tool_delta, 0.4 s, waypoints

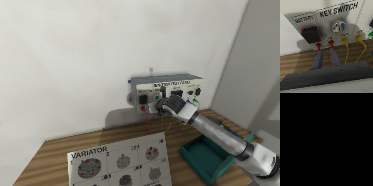R 77 308 477, -22 55 80, 96 -1 27, 25. Base. Camera 633, 0 41 91, 100 0 0

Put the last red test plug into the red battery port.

R508559460501504500500 B500500500
